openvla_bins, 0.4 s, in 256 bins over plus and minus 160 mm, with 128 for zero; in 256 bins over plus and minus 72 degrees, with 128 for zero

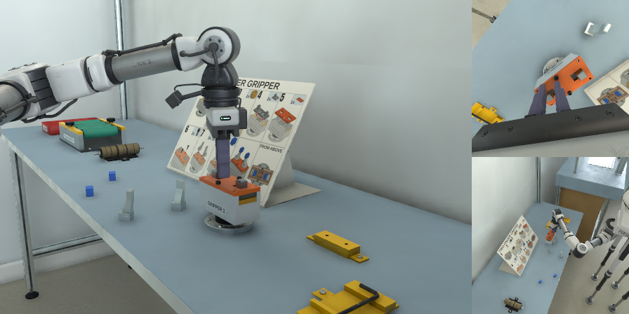R -24 23 831, 2 96 26, -16 -26 95, 17. Base. Camera 1141, 0 -97 -24

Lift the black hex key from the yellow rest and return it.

171 134 72 139 124 105 38 128 128 128
